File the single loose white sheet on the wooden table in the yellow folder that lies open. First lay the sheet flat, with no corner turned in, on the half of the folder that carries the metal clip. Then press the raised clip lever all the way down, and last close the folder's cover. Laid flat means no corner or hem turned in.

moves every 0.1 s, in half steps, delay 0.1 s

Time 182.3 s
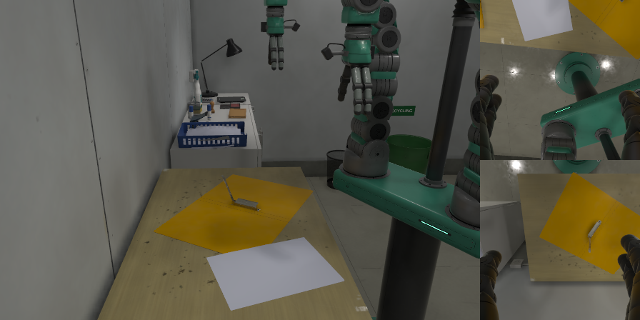C520 R530534583500600500507500400126t500425646i512574647m488574647e592470589 L569546480500600500493500600126t500575645i512426647m488426647e632475485

hold
R498512497500502500500 L495510496
R497532495500506500500 L486526490500502500500
R494552492500510500500 L474544484500504500500
R492566488500512500500 L466556479503504501500
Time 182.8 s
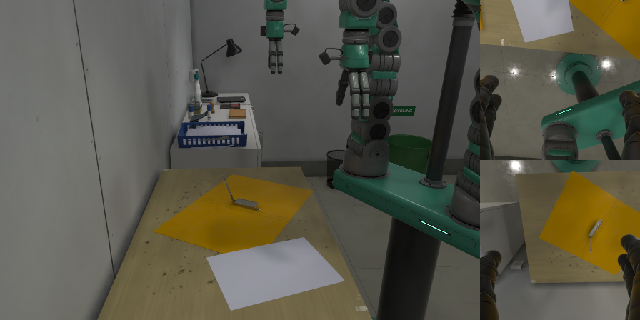C520 R530537583500600500505500400126t500425646i512574647m488574647e592471589 L568549479500600500493500600126t500575645i512426647m488426647e630476484

R488582486500514500500 L460570477503504501500
R487594485500516500500 L453582474503506501500
R487608482500520500500 L448594470501508502500
R486616480499522503500 L444602465501508502500
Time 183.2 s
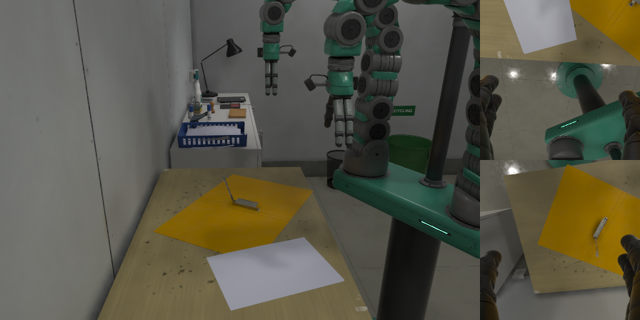C520 R527557579501600500493500400126t500425646i512574647m488574647e589475587 L558566474501600502498498600126t500575645i512426647m488426647e621481479

R485620481499522503500e466536472 L441606463501508502500
R484624480498522501500e457540469 L438608463501508502500
R484624480498522501500 L441606463502506503500
R484622480499522503500 L438608463502506503500
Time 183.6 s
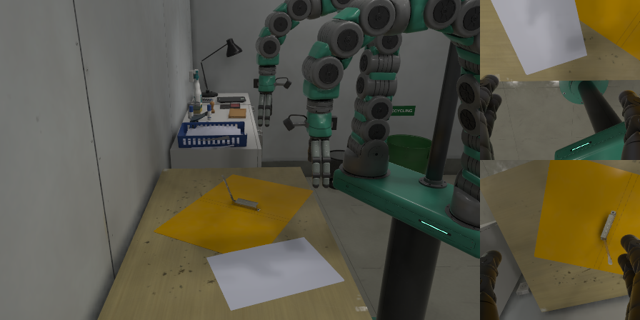C520 R525580576501600500479500402126t500425646i512574647m488574647e581483582 L548585467502600503503497600126t500575645i512426647m488426647e605493472

R485622479499522503500 L439606464501508502500
R484622480499522503500 L439606464501508502500
R486624480501522502500 L442606465502508503500
R487618482501522502500 L443606467502508503500
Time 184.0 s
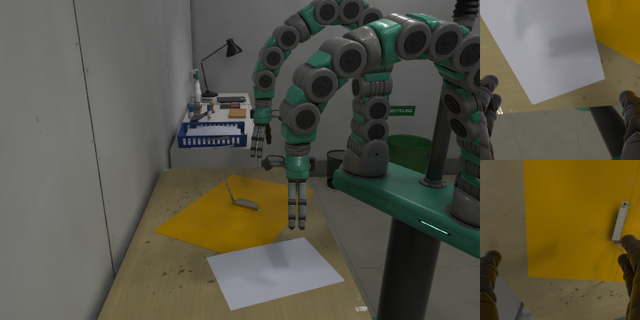C520 R521610571501600500462501408126t500425646i512574647m488574647e568494576 L533610458502600506508494599126t500575645i512426647m488426647e588508465

R491608487499516503500 L452598473501506502500
R494598492498508501500 L465592481501504502500
R494580495 L476580487
R496568498 L487568492499502503500
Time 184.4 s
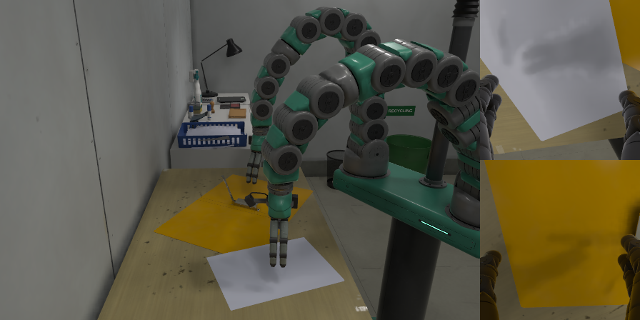C520 R519632568501600500453501412126t500425646i512574647m488574647e553507571 L524631453502600507513493599126t500575645i512426647m488426647e575524459

R502554499 L493552497
R500538500 L497538499
R502522499 L500524500
R500510500 L500512500
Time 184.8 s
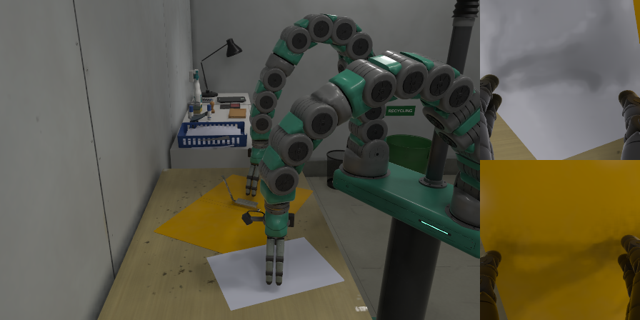C520 R519642568500600500453500412126t500425646i512574647m488574647e546515571 L523641452501600507513493599126t500575645i512426647m488426647e571531458

hold
hold
hold
L500504500
L500508500
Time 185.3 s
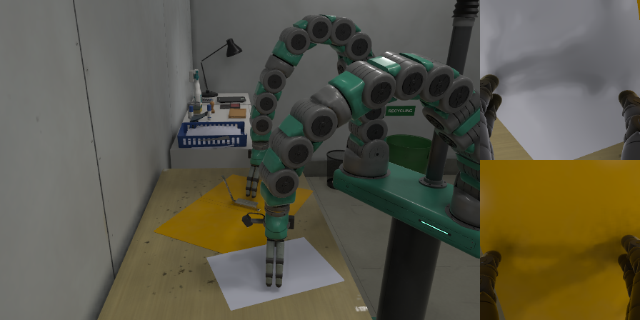C520 R519643568500600500453500412126t500425646i512574647m488574647e545515571 L523642452501600507513493599126t500575645i512426647m488426647e571532458

L500510500
L502512499
L502512499
L501512502
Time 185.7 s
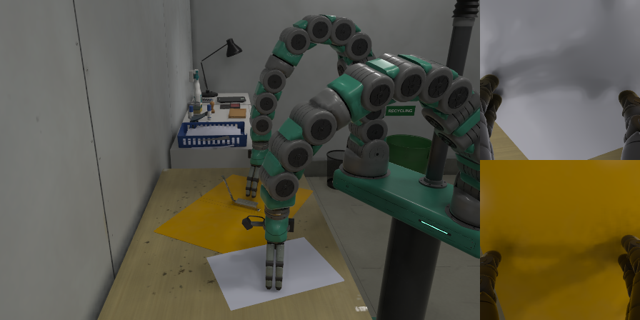C520 R519643568500600500453500412126t500425646i512574647m488574647e545515571 L523644452501600507513493599126t500575645i512426647m488426647e570533457

L501512502
L500500500
hold
hold
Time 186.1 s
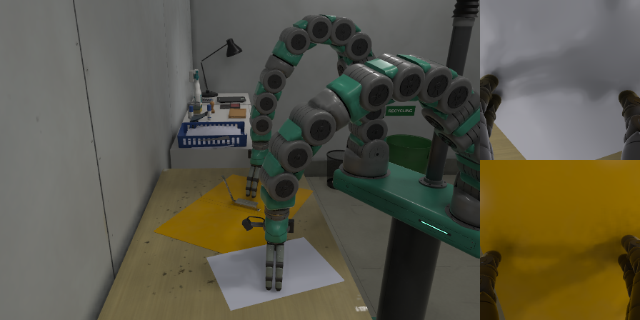C520 R519643568500600500453500412126t500425646i512574647m488574647e545515571 L523644452500600506513494599126t500575645i512426646m488426646e570534458

hold
hold
hold
R500508500 L501504502
R500518500 L501506502
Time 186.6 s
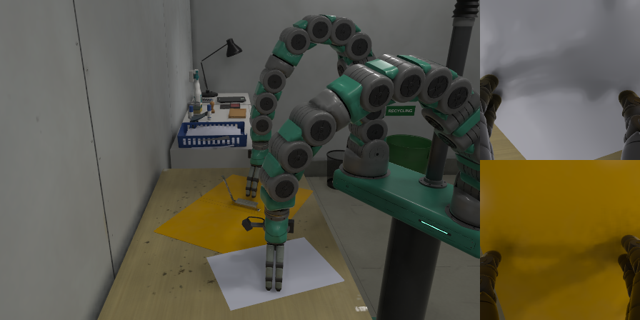C520 R519643568500600500453500412126t500425646i512574647m488574647e545515571 L523644452501600506513493599126t500575645i512425646m488425646e570534458

R500520500
R500516500 Li500502501m500502501
R494508499500498500500 L502504499
R488506496500494500500
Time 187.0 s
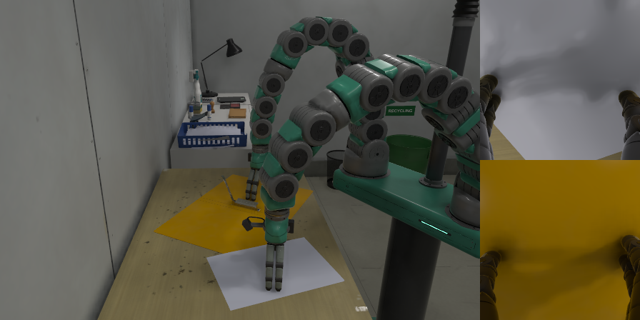C520 R519646568500600500453500412126t500425645i512574646m488574646e543518571 L523645452500600506513494599126t500575645i512425646m488425646e570534458

R481508494500490500500 Li500502501m500502501
R474508491502488499500 Li500502501m500502501
R468506488502484499500
R462506487500480500500t500502501 Li500503501
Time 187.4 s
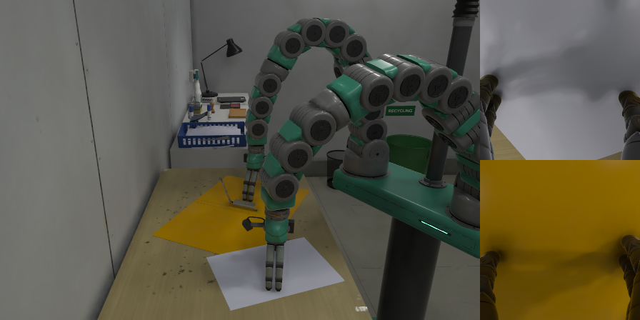C520 R515646567500600500458500409126t500424645i512574647m488574647e541518570 L523645452500600506513494599126t500575645i512425646m488425646e570534458

R454508483501478502500 Lm500502501
R449508479501476502500
R450506474502474499500
R448506470502472499500 Lm500502501
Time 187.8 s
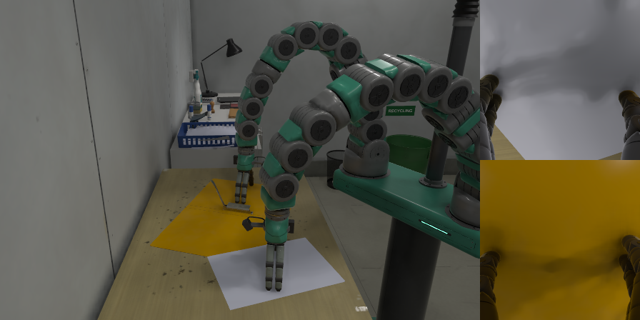C520 R505646563500600500474500403126t500424645i512574646m488574646e536520569 L523645452500600506513494599126t500575645i512426647m488426647e570534458

R448508468501472502500t500503501
R458508471500474500500
R463506472500478500500 Lm500503500
R467506477501482502500
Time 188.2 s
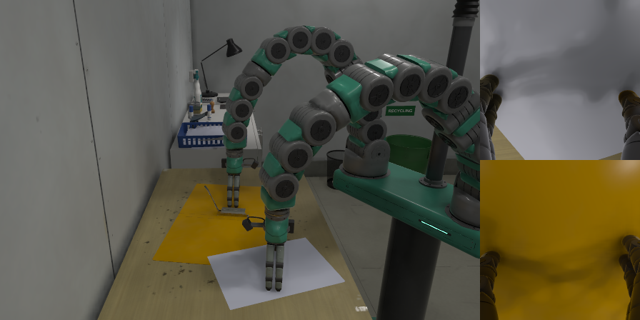C520 R496646557501600500492500400126t500424645i512575646m488574646e529523566 L523645452500600506513494599126t500575645i512426647m488426647e570534458

R474506479501484502500i500498501
R480506482500486500500
R488506489 Lm500502501
hold
